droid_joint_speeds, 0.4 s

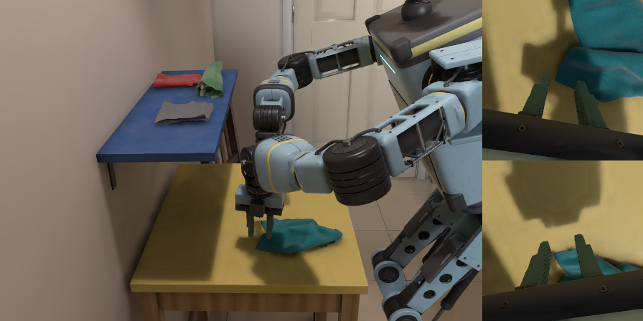R joints 99 10 -94 89 -104 75 -18, 461 44 62, 0 16 -99, -99 -13 -2, 33. L joints 102 46 -100 103 78 -70 -40, 482 219 46, 3 -6 -100, -98 17 -4, 34. Torso joints 428. Base. Camera 435 1187 715, 8 -90 -44, -100 -6 -5

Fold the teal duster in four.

[0.00, 0.00, 0.00, 0.00, 0.00, 0.00, 0.00, 0.70, -0.02, -0.03, 0.00, -0.06, 0.02, 0.01, -0.07, 0.69, 0.000, 0.000, 0.000, 0.000]
